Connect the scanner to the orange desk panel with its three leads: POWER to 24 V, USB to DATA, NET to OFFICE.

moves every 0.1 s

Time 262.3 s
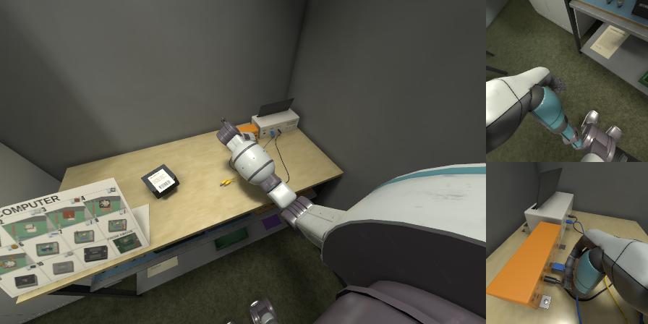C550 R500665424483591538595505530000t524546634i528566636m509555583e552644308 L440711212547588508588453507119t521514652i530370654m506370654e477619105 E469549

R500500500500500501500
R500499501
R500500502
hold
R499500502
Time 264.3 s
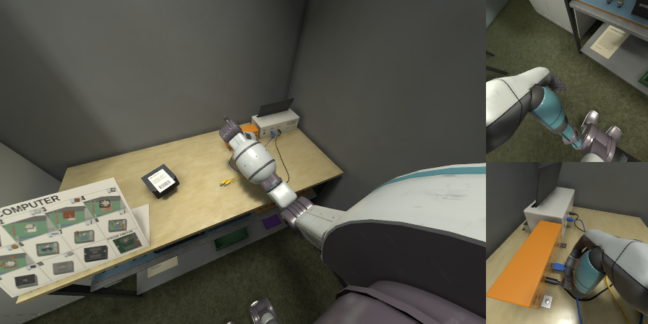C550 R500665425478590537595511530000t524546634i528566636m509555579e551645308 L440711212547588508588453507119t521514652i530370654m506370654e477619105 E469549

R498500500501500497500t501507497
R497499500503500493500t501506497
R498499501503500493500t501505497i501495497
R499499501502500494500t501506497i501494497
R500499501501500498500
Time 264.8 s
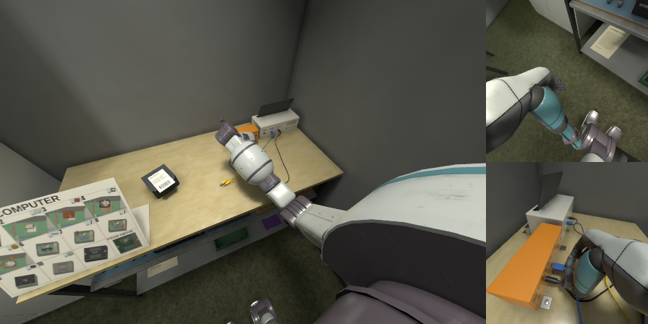C550 R500665424486591540595501531000t524546634i528566636m509555579e551644309 L440711212547588508588453507119t521514652i530370654m506370654e477619105 E469549

R501499502499500503500i501493496
R501500502497500507500
R501501502497500508500e502500500
R500502502498500506500
R500501501499500502500
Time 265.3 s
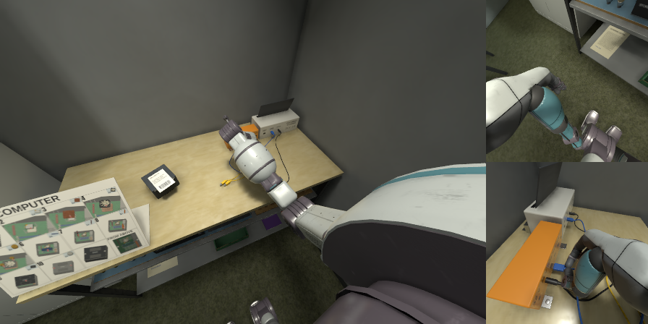C550 R500665425478590537595511530000t524546634i527566636m509555579e552644308 L440711212547588508588453507119t521514652i530370654m506370654e477619105 E469549

R499501501501500497500
R498501501503500493500
R498500501503500492500
R498499501502500494500
R499499501500500498500
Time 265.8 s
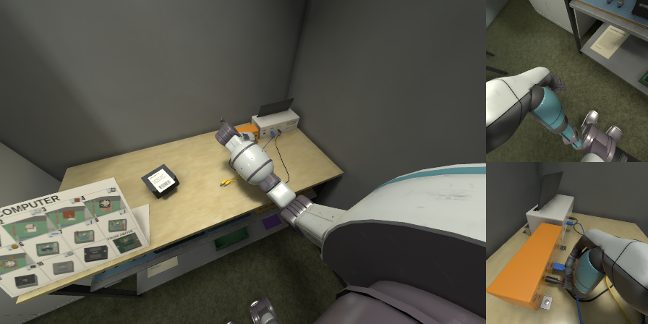C550 R500665425486591540595501531000t524546634i528566636m509555579e551644309 L440711212547588508588453507119t521514652i530370654m506370654e477619105 E469549

R500500502499500503500
R500499502498500507500
R500500502497500508500
R500500502
R499501502500500499500
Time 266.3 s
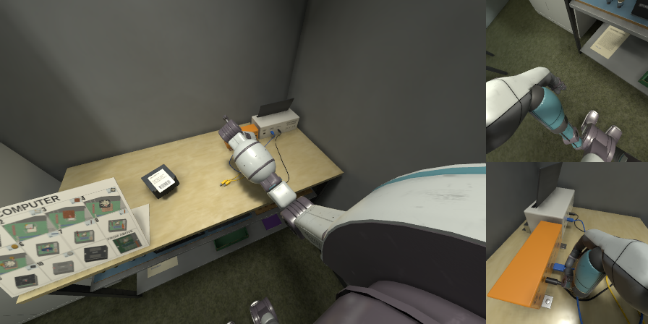C550 R500665425478590537595510530000t524546634i528566636m509555579e551644308 L440711212547588508588453507119t521514652i530370654m506370654e477619105 E469549

R499501502502500496500
hold
hold
R499500503
hold
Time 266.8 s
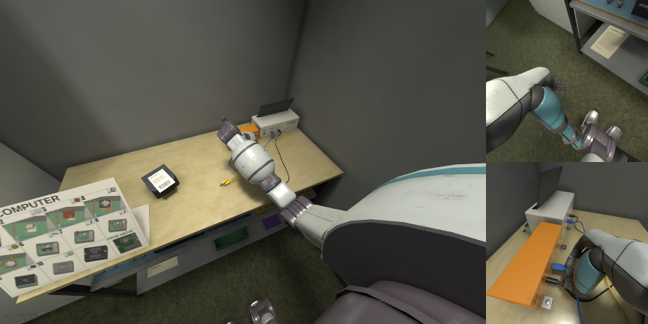C550 R500665425481590539595506530000t524546634i527566636m509555579e551644309 L440711212547588508588453507119t521514652i530370654m506370654e477619105 E469549

hold
hold
R499501502501501500500
R499501502503502501500
R498502502505502502500
R498501503505503502500
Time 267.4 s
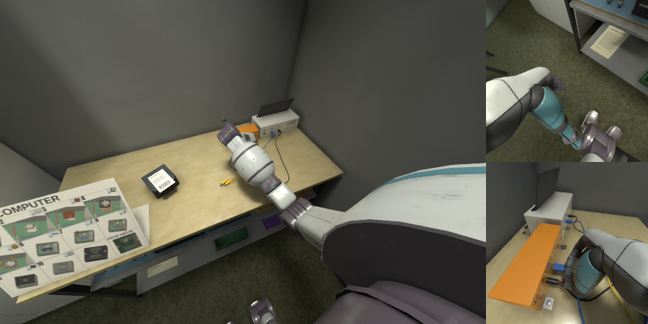C550 R500666425481588543596507529000t524546634i527566636m509555579e551645307 L440711212547588508588453507119t521514652i530370654m506370654e477619105 E469549

R498501503505503502500
R498500503504503502500
R498501504503501501500
hold
hold
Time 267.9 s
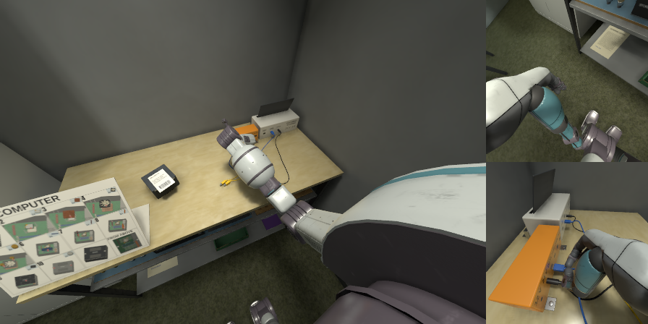C550 R500666425481586548596507526000t523546634i527566636m509555579e551646305 L440711212547588508588453506119t521514652i530370654m506370654e477619105 E469549

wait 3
R498499504
R498498505
hold
R498498505
hold
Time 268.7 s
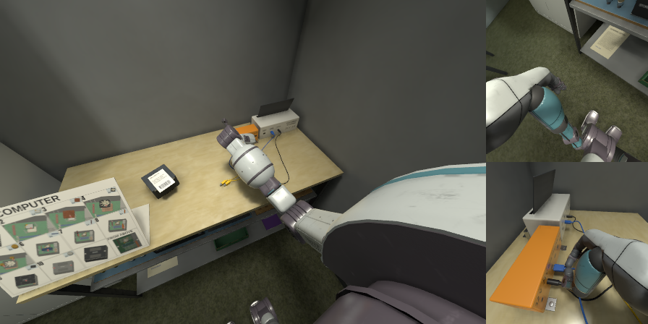C550 R500665426481586548596507526000t524547633i527566636m509555579e551646305 L440711212547588508588453506119t521514652i530370654m506370654e477619105 E469549

hold
R497499505500500501500
R497499505500500502500
R497499505499500502500
R497499505499500502500e500497505
R497499506499500502500
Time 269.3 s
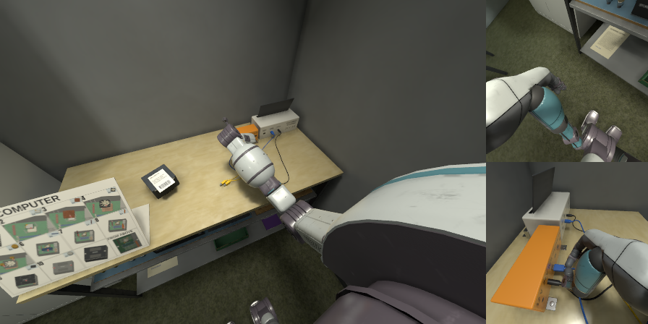C550 R499665426479586547596510526000t524547633i527567636m509555579e550646306 L440711212547588508588453506119t521514652i530370654m506370654e477619105 E469549

hold
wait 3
R496500506
hold
hold
R496500507
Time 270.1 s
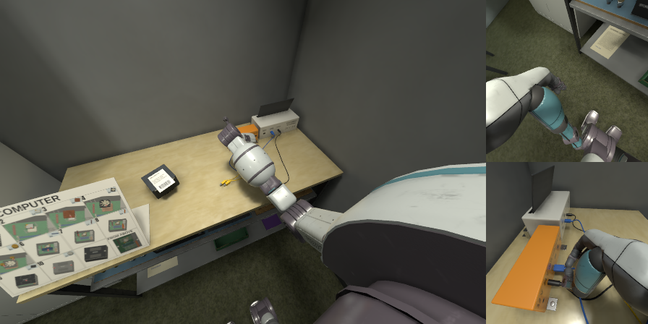C550 R499665426478586547596511525000t524547633i527567636m509555579e551646306 L439711212547588508588453506119t521514652i530370654m506370654e477619105 E469549

hold
hold
hold
R495500506
R494500506
hold
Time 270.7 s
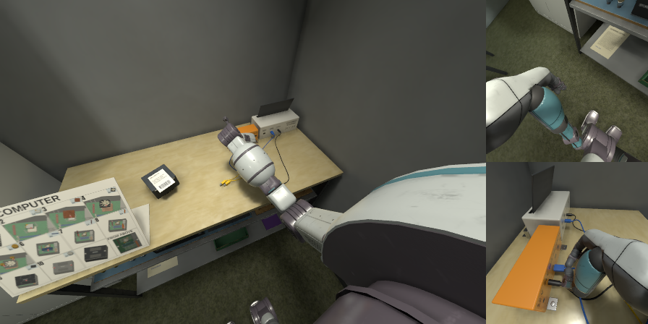C550 R499665426478586547596511525000t524547633i527567636m509555579e550646307 L439711212547588508588453506119t521514652i530370654m506370654e477619105 E469549

R494501507
R494501507
hold
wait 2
R495500508
hold
